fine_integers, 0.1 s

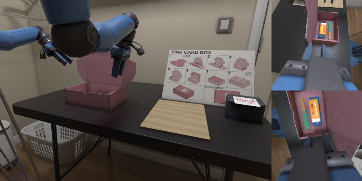R 498 -144 154, 7 29 -95, 100 3 8, 34. L 529 179 194, 11 -74 -66, -99 0 -16, 32. Base. Camera -117 -476 259, 90 35 -26, 36 -93 1
49840,-14398,15436,-20512,-21360,-3961,3419,52856,17859,19374,17074,-18272,9258,3224,0,0,0

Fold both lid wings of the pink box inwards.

50853,-18269,16647,-19118,-20430,-6521,3419,53722,17615,19185,17090,-18189,9132,3225,0,8,6
